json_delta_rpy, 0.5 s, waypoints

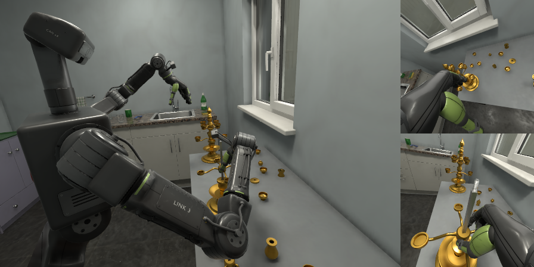R 513 -65 194, -18 43 -88, 83 54 9, 16, tips 20 24 124, 17 65 125, 7 45 63, -10 43 56, -22 41 51. L 528 256 449, -10 -3 -99, -100 -3 10, 96, tips 15 12 123, 21 -106 124, 4 -106 125, -13 -107 122, -28 -104 102. Base. Camera 5 -625 572, 56 78 -28, 80 -60 -8

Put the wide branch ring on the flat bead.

{"right": {"position": {"x": -0.2, "y": 0.2, "z": -36.4}, "rotation": {"roll": 0.0, "pitch": -0.1, "yaw": 0.0}, "grip": 0.00, "thumb": {"thumb_x": -0.2, "thumb_y": 25.8, "thumb_z": -8.0}, "index": {"index_x": 2.4, "index_y": -25.0, "index_z": -10.0}, "middle": {"middle_x": 0.0, "middle_y": 0.1, "middle_z": 0.0}, "ring": {"ring_x": -0.1, "ring_y": 0.2, "ring_z": -0.1}, "little": {"little_x": 0.8, "little_y": -0.8, "little_z": 0.5}}, "left": {"position": {"x": -0.2, "y": 0.1, "z": 0.1}, "rotation": {"roll": 0.1, "pitch": 0.0, "yaw": 0.0}}, "base": {"forward": -0.1, "left": -0.1, "turn_left": 0.0}}
